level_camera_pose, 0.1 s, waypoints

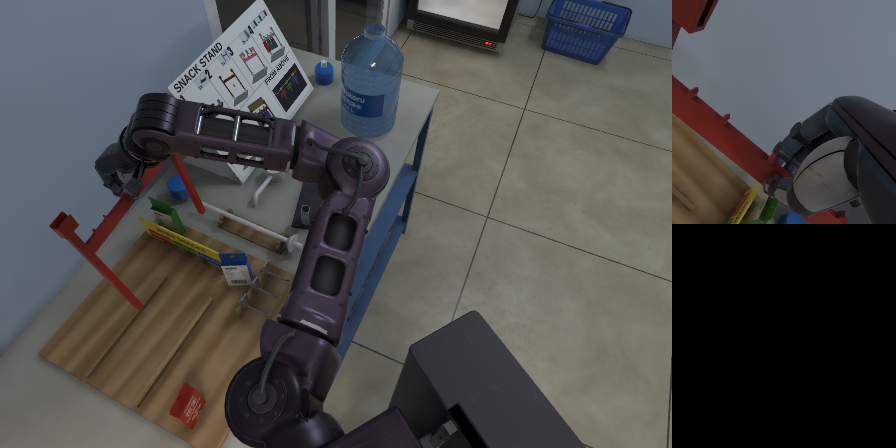R -332 599 477, -5 100 1, -95 -5 32, 1, tips 12 33 103, 19 47 105, 4 46 105, -9 36 47, -18 35 43. Base. Camera 962, 0 82 57, 100 0 0
R417650369495600501405495532001t500500500i500500500m500500500r500500500l500500500 B500500500

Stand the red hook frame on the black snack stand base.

R425644383492600502404492526000t502518492i499492497m500490495l500500501
